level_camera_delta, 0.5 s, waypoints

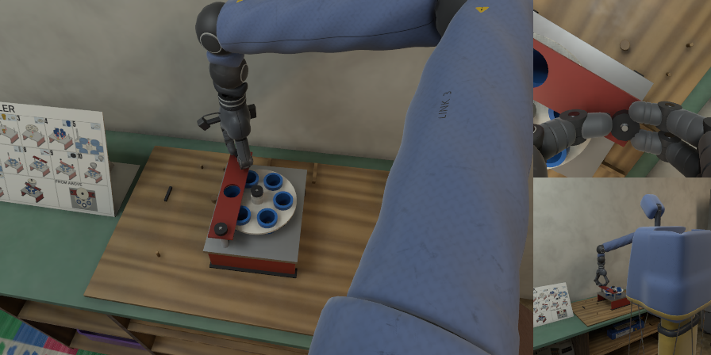R -99 736 640, -1 100 -1, -32 0 95, 16, tips 0 -21 158, 15 16 159, -15 20 159. Camera 907, -3 79 61, 100 4 0

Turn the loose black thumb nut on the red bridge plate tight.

R499500502500529500484t500515493i500494497m500484493
